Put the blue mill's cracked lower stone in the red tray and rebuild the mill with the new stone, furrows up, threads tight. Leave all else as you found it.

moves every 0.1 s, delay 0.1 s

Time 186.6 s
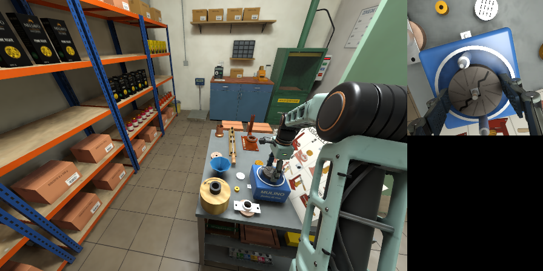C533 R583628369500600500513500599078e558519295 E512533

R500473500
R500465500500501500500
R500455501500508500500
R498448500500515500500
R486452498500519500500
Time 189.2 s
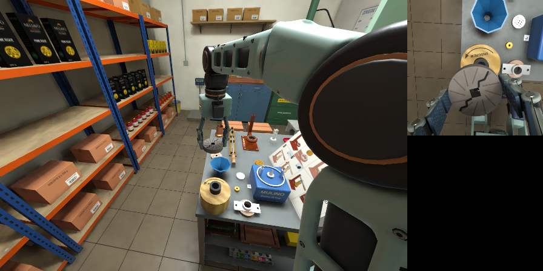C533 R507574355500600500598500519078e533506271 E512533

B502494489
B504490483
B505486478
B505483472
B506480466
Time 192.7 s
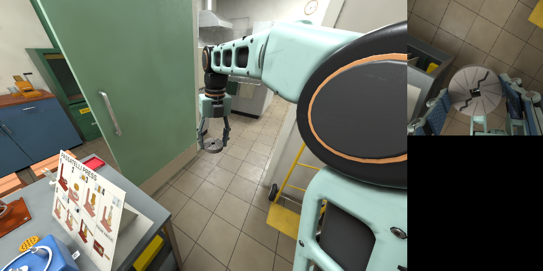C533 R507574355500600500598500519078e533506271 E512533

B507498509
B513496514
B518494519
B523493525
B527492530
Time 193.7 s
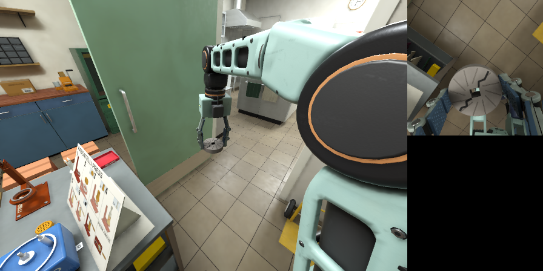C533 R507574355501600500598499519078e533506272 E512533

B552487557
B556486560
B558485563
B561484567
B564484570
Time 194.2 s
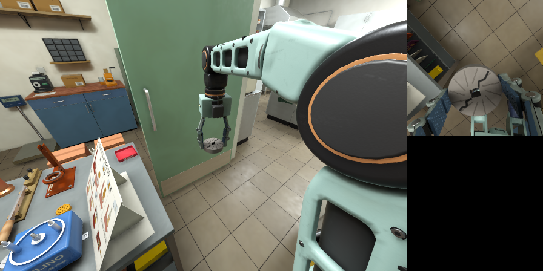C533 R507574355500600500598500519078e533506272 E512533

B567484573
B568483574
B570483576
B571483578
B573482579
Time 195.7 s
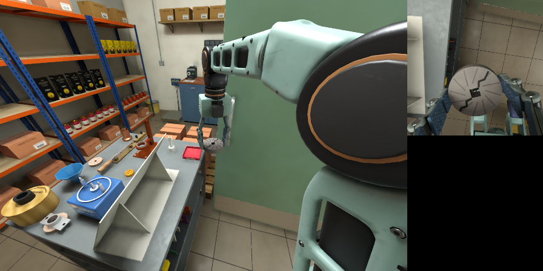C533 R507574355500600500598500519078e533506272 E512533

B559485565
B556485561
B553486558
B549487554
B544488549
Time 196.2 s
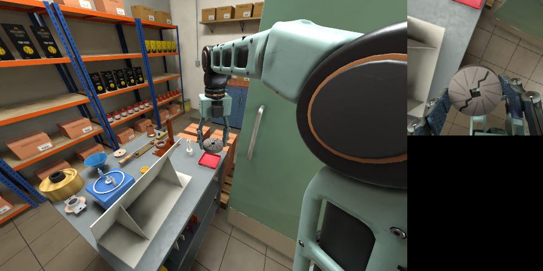C533 R507574355500600500598500519078e533506271 E512533

B541489545
B537490540
B533491536
B528492531
B523493526
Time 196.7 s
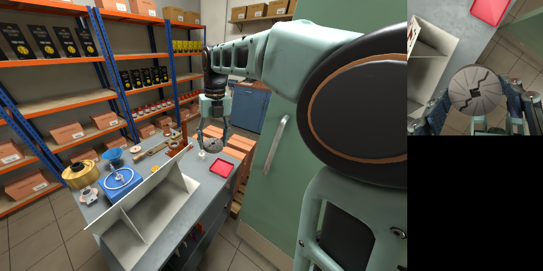C533 R507574355500600500598500519078e533506271 E512533

B518494521
B513495515
B509497510
hold
hold
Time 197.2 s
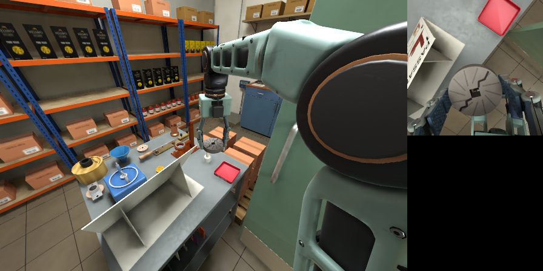C533 R507574355500600500598500519078e533506272 E512533

hold
hold
hold
R503498504
R507500509
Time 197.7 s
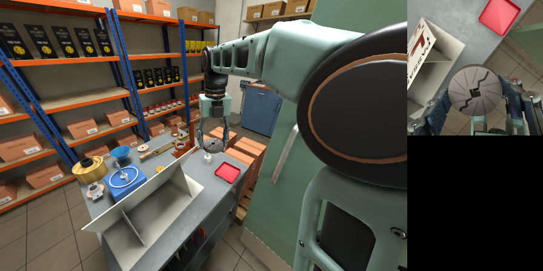C533 R507574355500600500598500519078e533506271 E512533

R513515518500501500500
R518532525
R521541529500502500500
R521542528
R520542527501501500500
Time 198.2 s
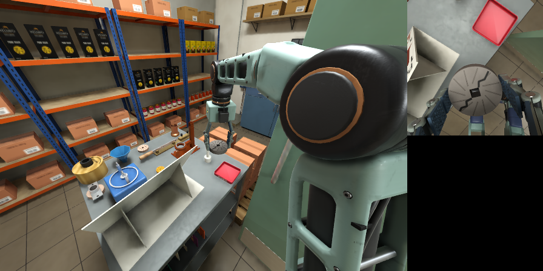C533 R514585366500600499598500517078e533509281 E512533

R519544527501501500500
R519544527501502500500
R519544526
R518545525500501500500
R517545524500502500500
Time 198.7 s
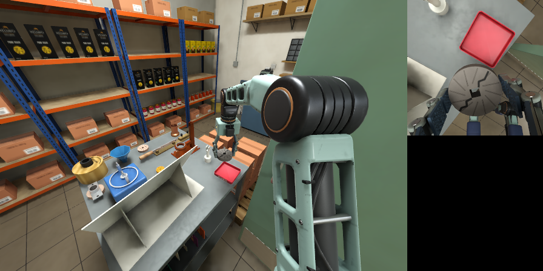C533 R524610381500600500599500515078e535518297 E512533

R517546524
R516547522501501500500
R514547519501502500500
R512545516
R508534510501501500500
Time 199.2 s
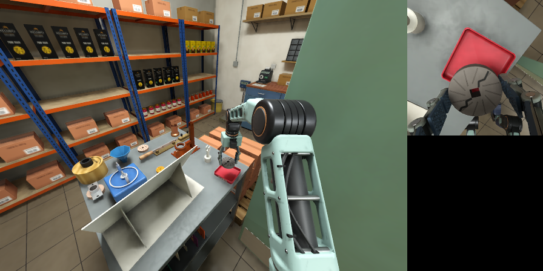C533 R533636393500600499599500512078e538532313 E512533

R504522505
R500509501
R500502500
hold
hold
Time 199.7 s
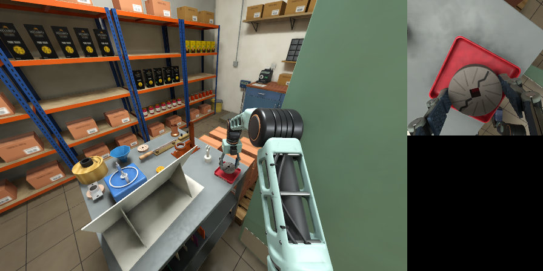C533 R535647396500600500599500511078e539537318 E512533

hold
hold
R498507501
R497516501
R498520500
R500518500
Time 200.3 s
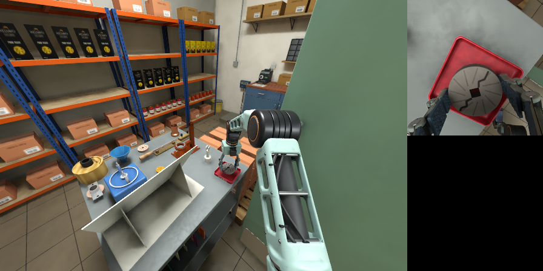C533 R534650396500600500599500511078e538539319 E512533

R500513500
R500509500
R500504499
hold
hold
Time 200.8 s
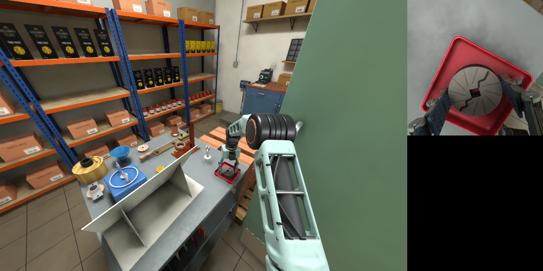C533 R534657397500600500599500511078e539542322 E512533

R500500500
R500500500500500499511
hold
hold
hold
hold
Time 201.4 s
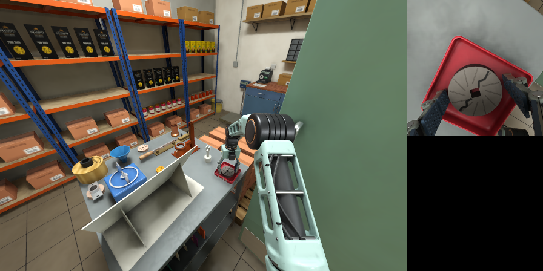C533 R534657397500600500599500511089e538542322 E512533

hold
R500488500
R500474499500500500506
R500459497
R500451493500501500500
R499446489500502500500
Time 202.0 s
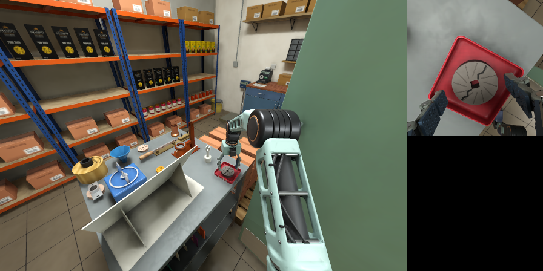C533 R534646396500600500599500511095e538537318 E512533

R499448486
R499449484499502500500
R499448481
R499449479499501500500
R499450478499501500500
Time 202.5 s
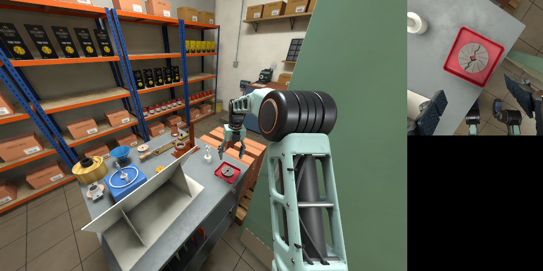C533 R534618388500600501600500508095e538523304 E512533

R498451477499502500500
R498451476
R498451475499501500500
R499453474500501500500
R499455473500502500500
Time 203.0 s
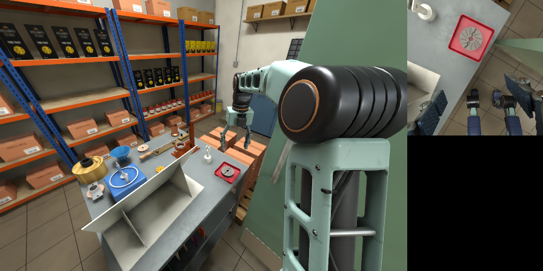C533 R533591375500600500600500505095e538512288 E512533

R498460473
R498476479
R499491485
R500499493
hold
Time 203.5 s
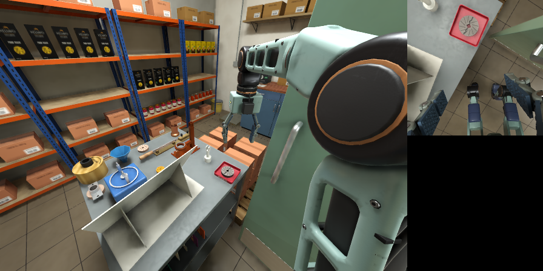C533 R533574362500600501600500504095e538507274 E512533

hold
hold
hold
B497501497
B493502492
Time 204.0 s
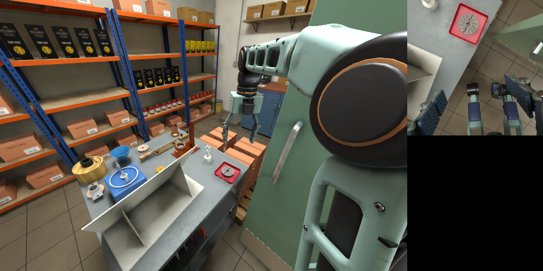C533 R533574362500600500600500504095e538507274 E512533

B488504487
B484506482
B479508476
B474510470
B470512465
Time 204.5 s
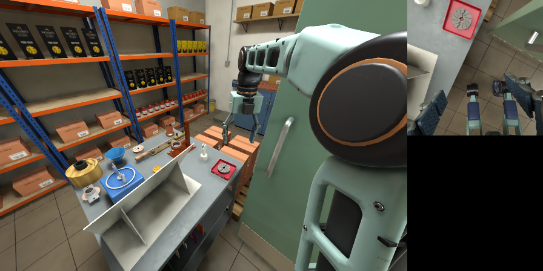C533 R533574362500600500600500504095e538507275 E512533

B466513461
B462515456
B458516452
B454518447
B451520443
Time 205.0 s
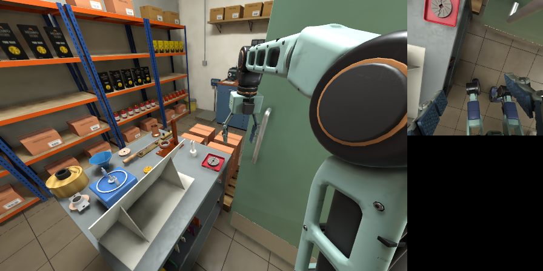C533 R533574362500600500600500504095e538507277 E512533

B447522439
B445523436
B443524433
B440525429
B437526426
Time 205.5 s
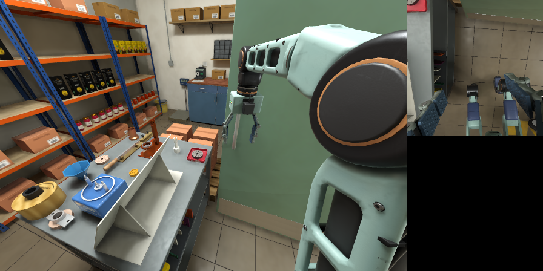C533 R533574362500600500600500504095e538507277 E512533

B436527425
B435528424
B434528423
B432529420
B431529420
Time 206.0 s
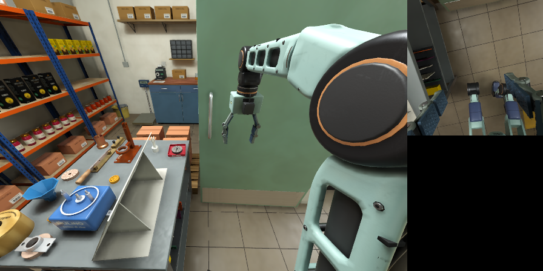C533 R533574362500600500600500504095e539507278 E512533

B431530420
B431530419
B432529420
B433529421
B433529422
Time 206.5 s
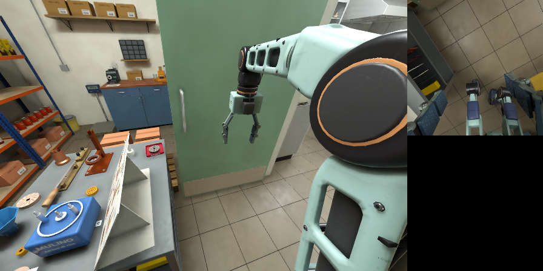C533 R533574362500600500600500504095e539507278 E512533

B435527424
B436527425
B439526428
B441525431
B443523434
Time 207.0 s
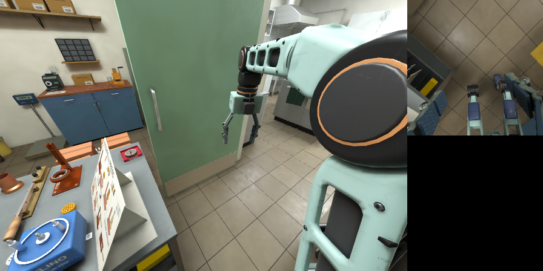C533 R533574362500600500600500504095e539507277 E512533

B445522437
B449521440
B452520443
B455518448
B459516453
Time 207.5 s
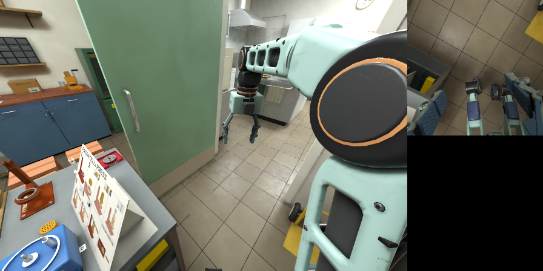C533 R533574362500600500600500504095e538507277 E512533

B463514457
B467512462
B471511467
B476509473
B481507478
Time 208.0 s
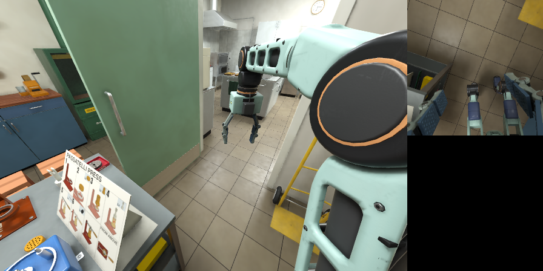C532 R533574362500600500600500504095e538507276 E512533

B485505483
B490504488
B495502494
B498501500
B499503505
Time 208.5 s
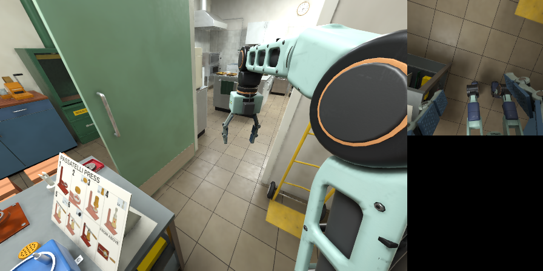C533 R533574362500600500600500504095e538507274 E512533

B497507511
B495510518
B493513524
B491517530
B490520535
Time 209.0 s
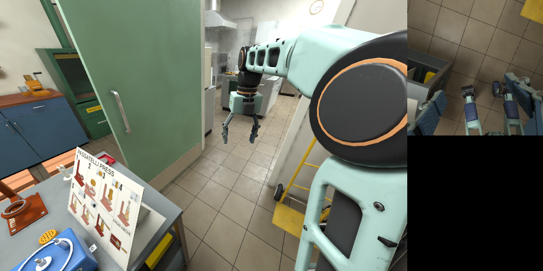C533 R533574362500600500600500504095e539507275 E512533

B488523540
B487525545
B486527550
B485530554
B483532558
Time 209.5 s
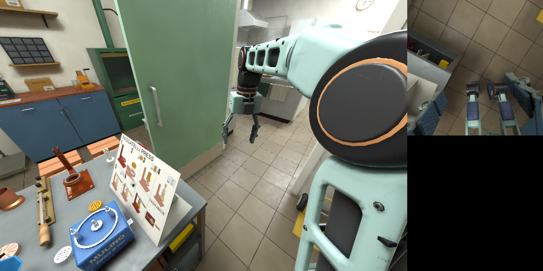C533 R533574362500600500600500504095e540507275 E512533

B482534561
B481535563
B480535565
B479536568
B480537568
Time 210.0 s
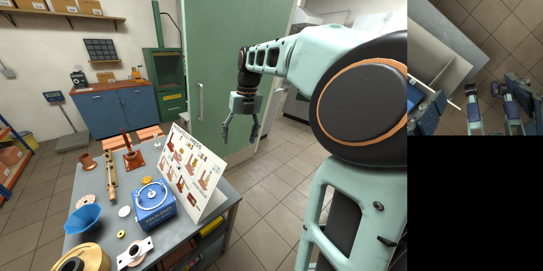C533 R533574362500600500600500504095e541507275 E512533

B480538568
B480538569
B480537568
B480537567
B480536566
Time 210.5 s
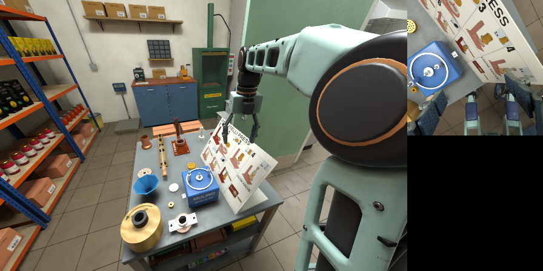C533 R533574362500600500600500504095e541507275 E512533

B481535564
B482534561
B483532557
B484529554
B485527550
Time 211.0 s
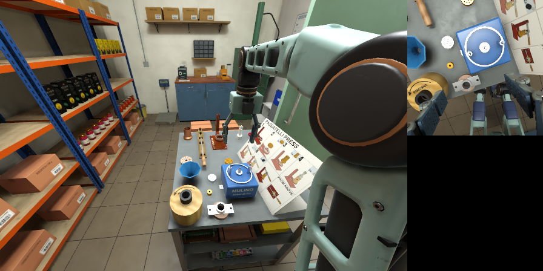C533 R533574362500600500600500504095e540507275 E512533

B487525545
B489523540
B490520536
B492516530
B494513524
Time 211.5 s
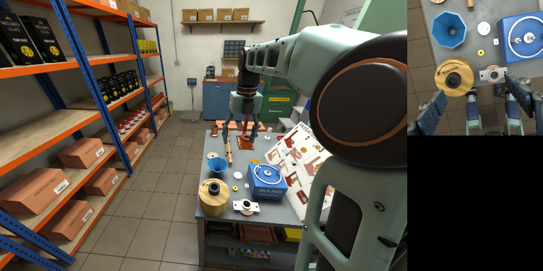C533 R533574362500600500600499504095e539507275 E512533

B495510518
B496507512
B498504506
hold
hold
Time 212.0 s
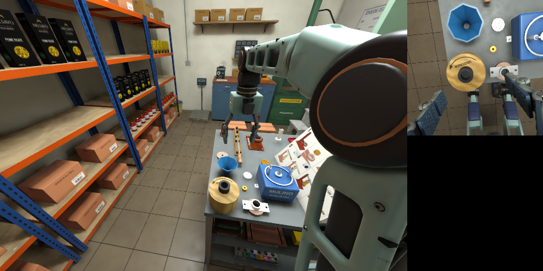C533 R533574362500600500600500504095e538507274 E512533

hold
hold
R500501502
R500506510501500500500
R499513520502500500500
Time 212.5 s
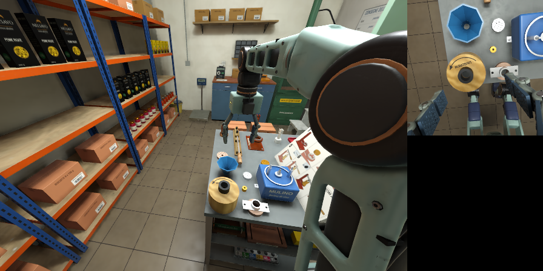C533 R533574363500600501600500504095e538507275 E512533

R498524531503499500500
R498533537503499500500
R499537540504499500500
R499538540505499500500
R498539539505499501500
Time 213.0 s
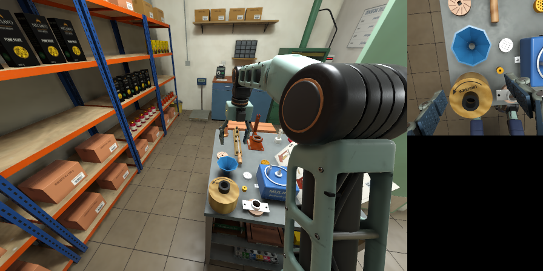C533 R532590381500600506600500505095e538512288 E512533

R498539539505499501500
R498539539505499500500
R498539538505499500500
R498540538505499500500
R499540538505499500500
